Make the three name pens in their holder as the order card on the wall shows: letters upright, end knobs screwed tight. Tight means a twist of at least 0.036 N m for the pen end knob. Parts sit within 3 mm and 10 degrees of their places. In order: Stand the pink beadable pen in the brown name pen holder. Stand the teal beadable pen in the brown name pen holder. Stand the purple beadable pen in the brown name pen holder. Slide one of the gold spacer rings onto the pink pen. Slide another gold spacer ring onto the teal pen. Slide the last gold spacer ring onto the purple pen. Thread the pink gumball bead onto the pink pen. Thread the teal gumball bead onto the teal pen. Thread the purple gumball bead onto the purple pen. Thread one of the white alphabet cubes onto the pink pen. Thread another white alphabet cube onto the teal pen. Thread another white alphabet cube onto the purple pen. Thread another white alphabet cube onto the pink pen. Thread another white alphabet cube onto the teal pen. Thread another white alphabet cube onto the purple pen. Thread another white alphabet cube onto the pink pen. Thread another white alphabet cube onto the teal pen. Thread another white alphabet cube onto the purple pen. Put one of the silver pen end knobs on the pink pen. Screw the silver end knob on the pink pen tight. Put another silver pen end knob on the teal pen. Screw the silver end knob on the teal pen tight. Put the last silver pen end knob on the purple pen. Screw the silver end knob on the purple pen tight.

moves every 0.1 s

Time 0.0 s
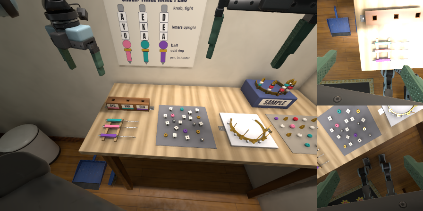C545 R542527312500600500594500465110e588494254 L441553345500600499594500466110e386501291 E520545

hold
B500502502
B501506506
B502511512
B502517519
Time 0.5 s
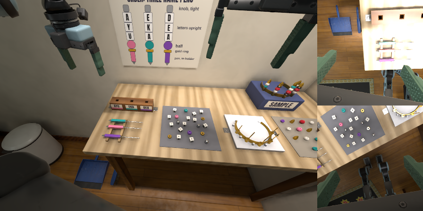C545 R542527312500600500594500465110e589494253 L440553345500600499594500466110e387500291 E520545

B502522525
B503526529
B504530533
B504533536
B504535539
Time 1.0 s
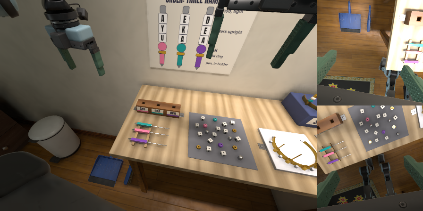C545 R542527312500600500594500465110e590494251 L440553345500600499594500466110e389500291 E520545

B504536540
B504536540
B504535539
B503533537
B503531535
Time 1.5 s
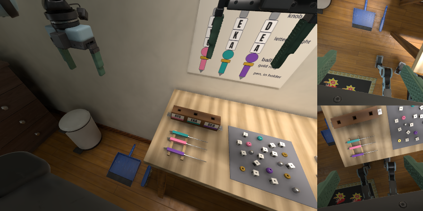C545 R542527312500600500594500465110e590494251 L441553345500600499594500466110e389501291 E520545

B503528531
B503523526
B503519521
B502514515
B501508509
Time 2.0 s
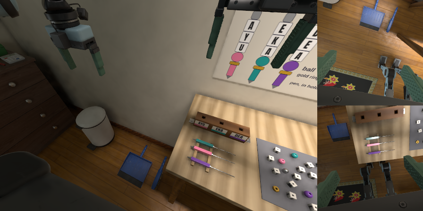C545 R542527312500600500594500465110e589494253 L441553345500600499594500466110e387501291 E520545

hold
hold
hold
hold
hold
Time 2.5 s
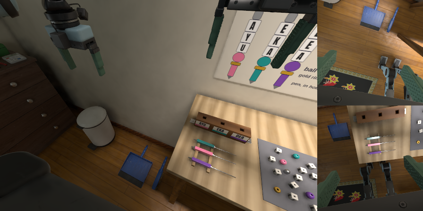C545 R542527312500600500594500465110e588494254 L441553345500600499594500466110e386501291 E520545

E496499
E476494
E445487
E412479
E390474
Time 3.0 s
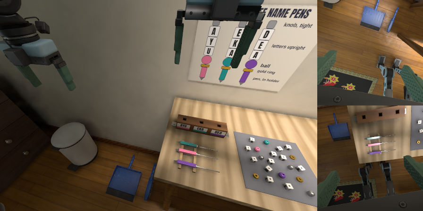C541 R521528319500600500599500489110e580495274 L414554326500600499599500490110e374502261 E506542

E386473
E402477
E435485
hold
hold
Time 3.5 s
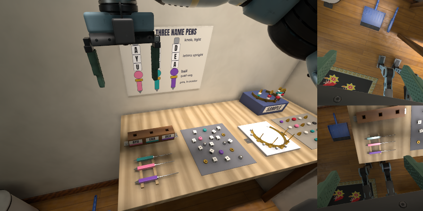C536 R483530319500600500596500529110e555497301 L382556283500600499595500530110e372504207 E482536

hold
hold
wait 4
R498501498499500501500
R496501496497501503500
R493502494495502506500
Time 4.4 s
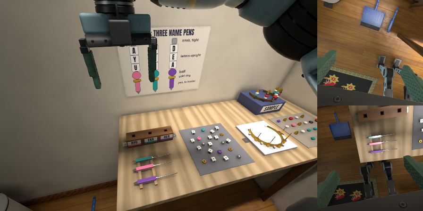C536 R482531318498600498596502529110e555498302 L382556282500600499595500531110e372504206 E482536

R491502491493502507500e506502502
R489502488492503509500e507501502
R486501485490504511500e508503503
R484499483487504512500e508506504
R483496482485506513500e509507505
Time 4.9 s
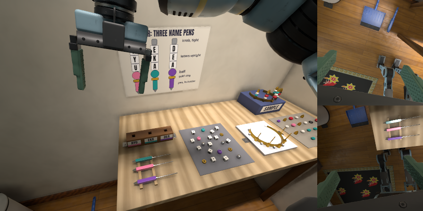C536 R475531311480596482595524521110e558500303 L382556282500600499595500531110e372504206 E482536

R482493480483507515500e511508506
R482489479480509515500e513509506
R481483479477511516500e513509506
R481478480475512516500e514510506
R482473484473513516500e515512506
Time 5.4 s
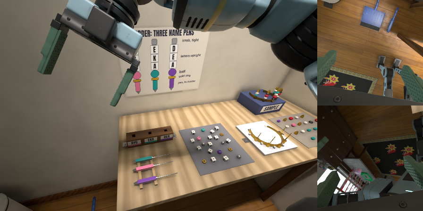C536 R465524300449573456584553489110e565504306 L382556282500600499595500531110e372504206 E482536

R484468488470515515500e516512506
R486463493467516514500e517513506
R489459500465517513500e518513505
R492459509462518512500e518515505
R496459518459519510500e519517505
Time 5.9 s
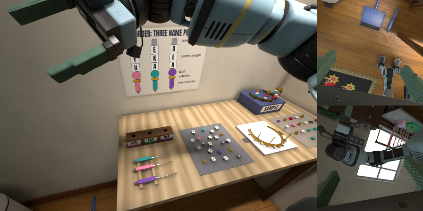C536 R458504298419524446558547434110e574511309 L382556282500600499595500531110e372504206 E482536

R500462528457519508500e520515503
R503467536456519507500e520515502
R506476544455519505500e520517502
R511485550453519503500e521516501
R514497554452518502500e521516500
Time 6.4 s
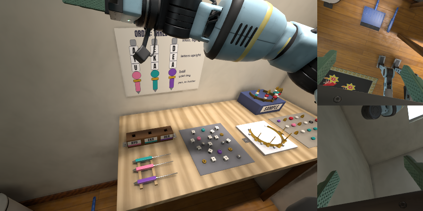C536 R460488318404480479525479405110e585519310 L382556282500600499595500531110e372504206 E482536

R517508554452518500500
R519521553452517498500
R522531549453516497500
R524543543453516496500e520515496
R526551534454515494500e518515496
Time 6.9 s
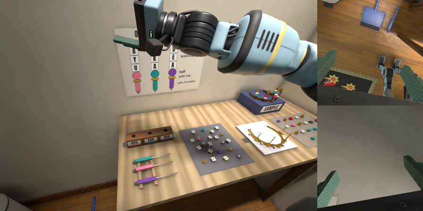C536 R471501346405486529500411455110e596526308 L382556282500600499595500531110e372504206 E482536

R527558524455514493500e519515495
R528560513457513492500e518512494
R529563504458512490500e516511494
R530562495460511489500e516509493
R530559486462510489500e514508493
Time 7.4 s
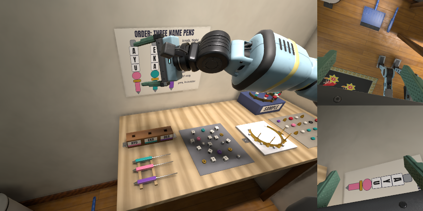C536 R487534351416532544484408536110e605533305 L382556282500600499595500531110e372504206 E482536

R530556479464509489500e514509493
R530550473467507488500e514508493
R529544469470506488500e512505493
R528538467472505488500e509504494
R527532467474504488500e510505494
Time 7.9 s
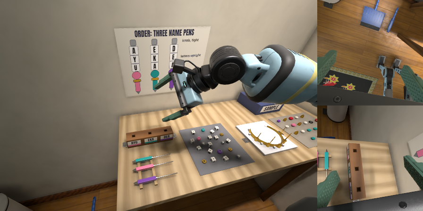C536 R503561336432569523478451584110e613537301 L382556282500600499595500531110e372504206 E482536

R525526468477503489500e507504495
R523521470480503490500e508506495
R521516472484502491500
R519513475486501491500
R515509480488500493500
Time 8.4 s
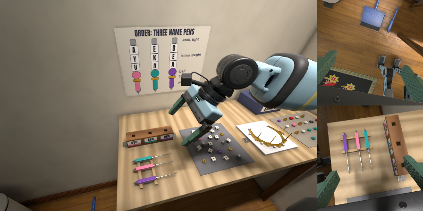C536 R515571320446584498477488597110e617539298 L382556282500600499595500531110e372504206 E482536

R511507484491500495500
R509505488494500496500
R506503493496500497500
R502501497
hold
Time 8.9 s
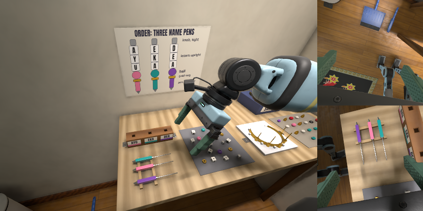C536 R519574314451587489477500597110e618540297 L382556282500600499595500531110e372504206 E482536

hold
hold
R490505499500500500460
R478511497500500500460
R467516496500500500460
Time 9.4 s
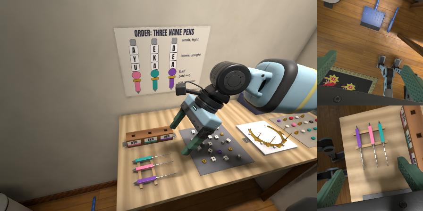C536 R513577314452587488477500597083e615540300 L382556282500600499595500531110e372504206 E482536

R461518495500500500460
R458520495500500501460
R460522495500500501464e465507518
R467527496e472508513
R475531496e477511509
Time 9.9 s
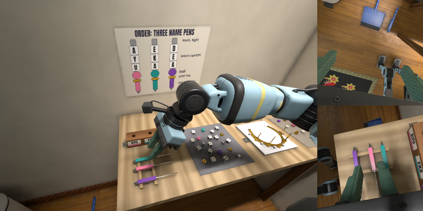C536 R493590311451587488476500597026e597545310 L382556282500600499595500531110e373504206 E482536

R484529498
R492525498
R497517499
R500511500
R500505501
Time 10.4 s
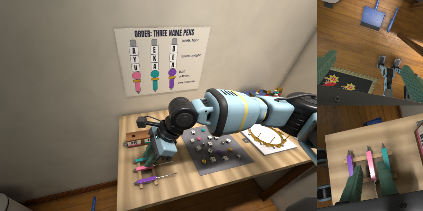C536 R489600311451587488476500597026e593550311 L382556282500600499595500531110e372504206 E482536

hold
hold
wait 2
R502509499
R503517498
R503520498
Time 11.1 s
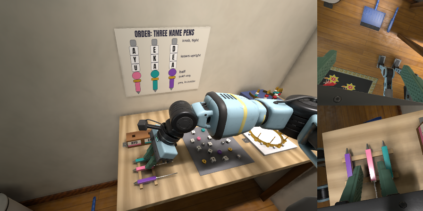C536 R490604311451587488476500597026e594552311 L382556282500600499595500531110e372504206 E482536

R501519499
R500514500
R500509500
R500504500
hold
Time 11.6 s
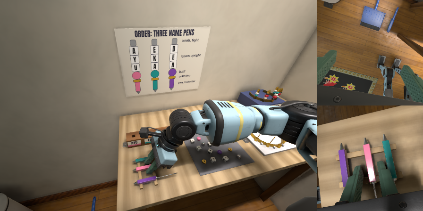C536 R490611310451587488476500597026e594556310 L382556282500600499595500531110e372504206 E482536

hold
R500500500500501500474
hold
hold
hold
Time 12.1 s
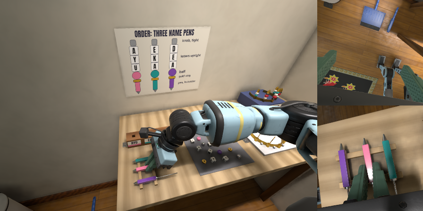C536 R490611310451587489477500597010e594556310 L382556282500600499595500531110e372504206 E482536

hold
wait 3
R499487501501498499500e496488503
R499475503504496497500
R497476507511491493500
R495485510517486490500
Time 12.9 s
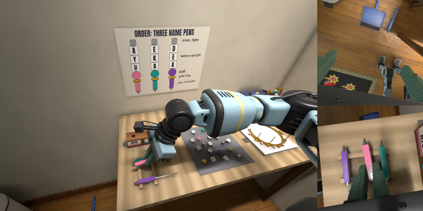C536 R489602312458591494467491594010e591549312 L382556282500600499595500531110e372504206 E482536

R494491513519484488500
R494493513520483487500
R494492513521483487500
R494491513521483488500
R494491514520484488500
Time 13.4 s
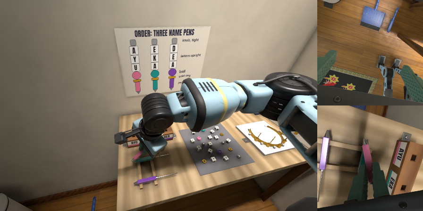C536 R486597319479596520436471571010e576539315 L382556282500600499595500531110e373504206 E482536

R494491514520484487500e475479501
R493491514521483488500e475479499 Le500500500
R492490514521483488500
R491488513520483488500
R492491513520484488500
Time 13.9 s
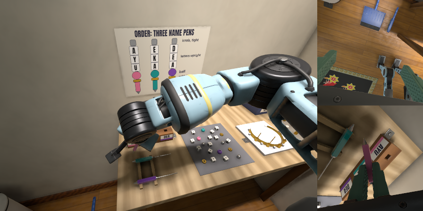C536 R482592327489586550411469534010e563529315 L382556282500600499595500531110e372504206 E482536

R492489514521484488500
R491489513520483488500
R491488512520483488500
R491489512520483488500e485484494
R490489512520484488500
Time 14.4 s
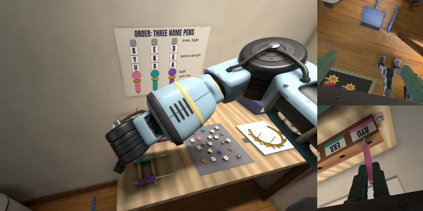C536 R477586334487564576401486495010e553522312 L382556282500600499595500531110e372504206 E482536

R490489512519485488500
R491495514514488491500
R493501516509492495500
R496506511
R499507505
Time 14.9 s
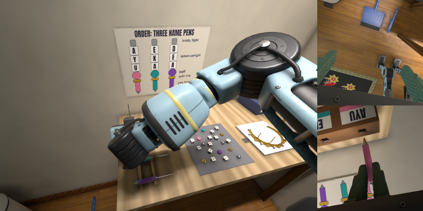C536 R474586341481550584402500478010e549520311 L382556282500600499595500531110e372504206 E482536

R499504501
hold
hold
hold
R501504497
R502508496501500500500
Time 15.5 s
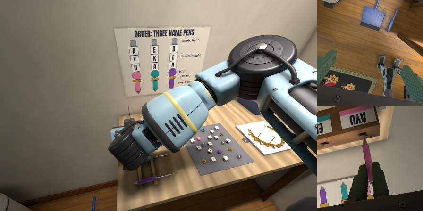C536 R474587340481550584402500478010e549521311 L382556282500600499595500531110e372504206 E482536

R502510497
R501511499
R500510500
R500508500
R500506500
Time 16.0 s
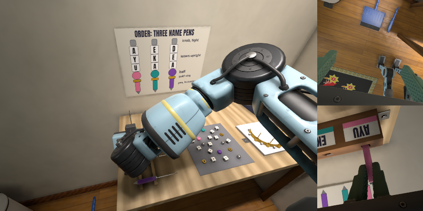C536 R474592340481549585402500478010e547524312 L382556282500600499595500531110e372504206 E482536

R500505500
R500506500
R500505500
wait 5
R501500499
hold
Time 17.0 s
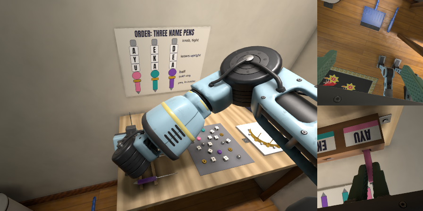C536 R474594340481549585402500478010e547526312 L382556282500600499595500531110e372504206 E482536

hold
R501506500
R501511499
R501511499
R501508500499500499516
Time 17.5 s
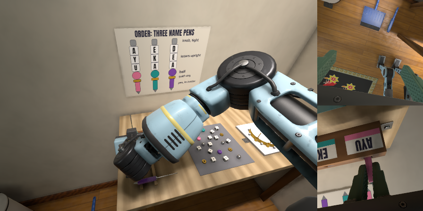C536 R474597340481549585402500478010e546528312 L382556282500600499595500531110e373504206 E482536

R501505500
hold
hold
hold
hold
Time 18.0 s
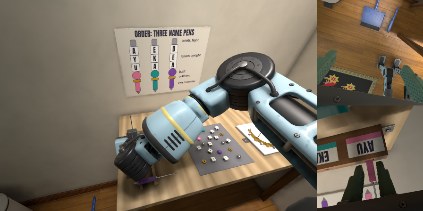C536 R474598340481550584403500478026e546529313 L382556282500600499595500531110e372504206 E482536

hold
hold
hold
hold
R503491489e500490498
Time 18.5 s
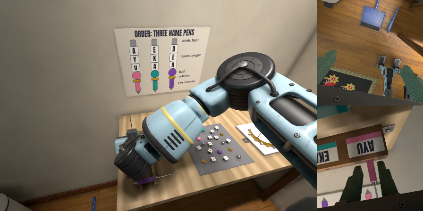C536 R475598340481550584402500478026e546528313 L382556282500600499595500531110e372504206 E482536

R506483479498502501500
R508484478492507505500
R510491483485513509500
R510498489481516512500
R508503492480517513500
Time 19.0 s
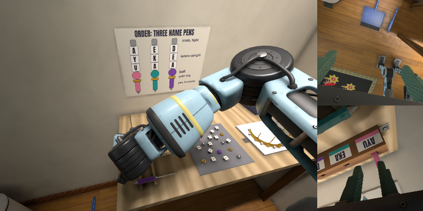C536 R479593330488566574402483499026e551525313 L382556282500600499595500531110e372504206 E482536

R507504494480517513500
R507504494480517512500
R507504493479517512500
R507504493479517513500e520509503
R506503493480517513500
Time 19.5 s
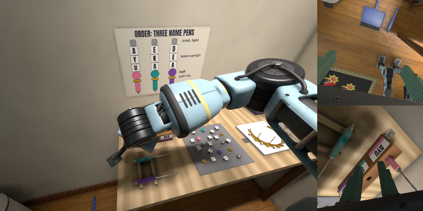C536 R483595326488587548414467540026e562532315 L382556282500600499595500531110e372504206 E482536

R505502493480517513500
R505502492479517512500
R505501493480517512500
R505502493480517513500
R505501493480517513500
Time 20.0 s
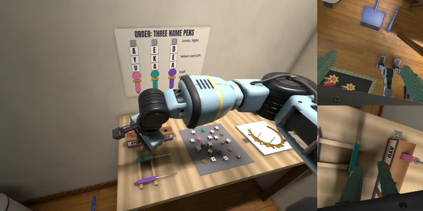C536 R485596322476596518441471576026e574539316 L382557282500600499595500531110e372504206 E482536

R504500493480517513500
R504500493480516512500
R504500493479516512500e524514495
R503501494480516512500e525513494
R502505495484513510500
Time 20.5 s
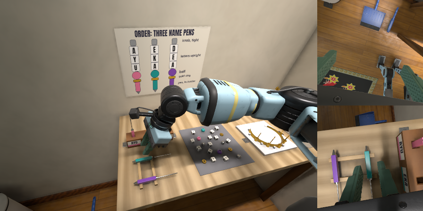C536 R487596319456590493473494596026e587547313 L382556282500600499595500531110e372504206 E482536

R502510496489509507500
R501511498494505504500
R500509499
R500505500
hold
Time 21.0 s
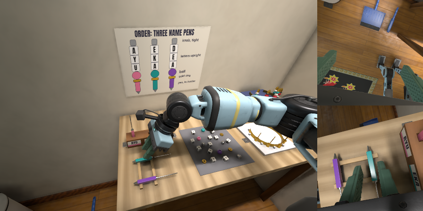C536 R488600318451587489479500598026e591552312 L382556282500600499595500531110e372504206 E482536

hold
hold
R501509500
R503517500500499500500
R503520500
R501518501
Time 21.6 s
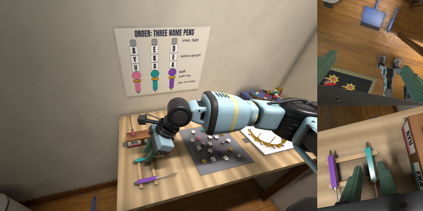C536 R489606318451587489478500598026e591555311 L382556282500600499595500531110e372504206 E482536

R500514500
R500509500
R500505500
hold
hold
